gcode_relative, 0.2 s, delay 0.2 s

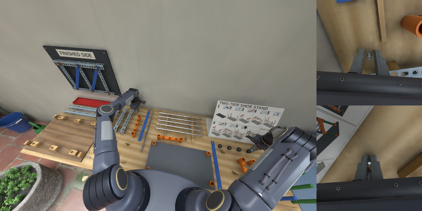R 471 -596 826, 0 0 -100, -71 -71 0, 6. L 651 340 824, 0 0 -100, -97 25 0, 21. Base. Camera 53 15 1594, 67 14 -73, 20 -98 0

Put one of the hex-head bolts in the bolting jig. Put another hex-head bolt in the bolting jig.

T1 G91 G1 X0.0 Y0.0 Z0.0 A0.0 B0.0 C0.0 S0.0
T2 G91 G1 X0.0 Y0.0 Z0.0 A0.0 B0.0 C0.0 S0.0
